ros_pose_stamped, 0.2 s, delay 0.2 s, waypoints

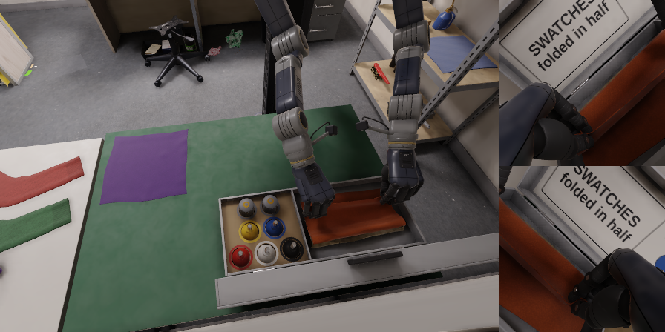R 692 -96 44, 30 8 -95, 92 26 31, 0, tips 13 40 125, 23 49 125, 3 48 126, -12 47 122, -28 49 109. L 686 87 44, 30 -6 -95, -93 20 -31, 0, tips 14 -40 126, 19 -53 126, 3 -50 126, -12 -47 122, -28 -49 109. Base. Camera 904 -305 638, -53 7 -84, 14 99 -1
right_pose: {position: {x: 0.6922, y: -0.0963, z: 0.0445}, orientation: {x: 0.598, y: 0.787, z: 0.123, w: 0.095}}
right_gripper: {position: 0.0000}
right_thumb: {thumb_x: 0.0133, thumb_y: 0.0401, thumb_z: 0.1248}
right_index: {index_x: 0.0233, index_y: 0.0492, index_z: 0.1254}
right_middle: {middle_x: 0.0028, middle_y: 0.0484, middle_z: 0.1264}
right_ring: {ring_x: -0.0123, ring_y: 0.0469, ring_z: 0.1217}
right_little: {little_x: -0.0280, little_y: 0.0490, little_z: 0.1093}
left_pose: {position: {x: 0.6861, y: 0.0871, z: 0.0442}, orientation: {x: -0.620, y: 0.769, z: -0.120, w: 0.099}}
left_gripper: {position: 0.0000}
left_thumb: {thumb_x: 0.0139, thumb_y: -0.0398, thumb_z: 0.1255}
left_index: {index_x: 0.0190, index_y: -0.0532, index_z: 0.1261}
left_middle: {middle_x: 0.0029, middle_y: -0.0495, middle_z: 0.1262}
left_ring: {ring_x: -0.0123, ring_y: -0.0471, ring_z: 0.1220}
left_little: {little_x: -0.0280, little_y: -0.0492, little_z: 0.1094}
base: {forward: 0.0000, left: 0.0000, turn_left: 0.000}

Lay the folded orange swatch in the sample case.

right_pose: {position: {x: 0.6876, y: -0.0963, z: 0.0398}, orientation: {x: 0.597, y: 0.787, z: 0.122, w: 0.095}}
right_thumb: {thumb_x: 0.0172, thumb_y: 0.0655, thumb_z: 0.1140}
right_index: {index_x: 0.0195, index_y: 0.0349, index_z: 0.1186}
right_middle: {middle_x: 0.0045, middle_y: 0.0401, middle_z: 0.1220}
right_ring: {ring_x: -0.0123, ring_y: 0.0474, ring_z: 0.1217}
right_little: {little_x: -0.0279, little_y: 0.0490, little_z: 0.1093}
left_pose: {position: {x: 0.6817, y: 0.0872, z: 0.0403}, orientation: {x: -0.620, y: 0.770, z: -0.119, w: 0.097}}
left_thumb: {thumb_x: 0.0176, thumb_y: -0.0676, thumb_z: 0.1139}
left_index: {index_x: 0.0194, index_y: -0.0380, index_z: 0.1199}
left_middle: {middle_x: 0.0045, middle_y: -0.0409, middle_z: 0.1214}
left_ring: {ring_x: -0.0123, ring_y: -0.0479, ring_z: 0.1219}
left_little: {little_x: -0.0279, little_y: -0.0491, little_z: 0.1094}
base: {forward: 0.0000, left: -0.0003, turn_left: 0.000}
